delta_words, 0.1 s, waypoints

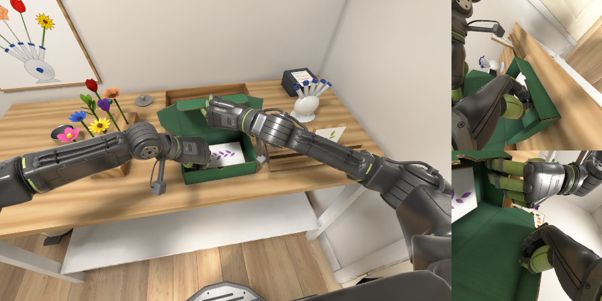R -27 384 493, -19 22 96, -98 0 -19, 12, tips 15 34 124, 24 60 126, 6 61 126, -10 40 67, -22 39 59. L -84 522 378, -7 94 34, -98 -1 -18, 0, tips 16 -44 123, 25 -52 125, 6 -50 125, -10 -41 60, -21 -40 55. Base. Camera 1385, 0 77 64, 100 0 0

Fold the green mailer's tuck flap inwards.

R right 1 up 1 near 2 tipnear 6 tipright 1t500500500i500500500m500499499r500500501l500500501 L away 1 ccw 1t499498500i499502500m500501500r501500499l500500500 B500500500
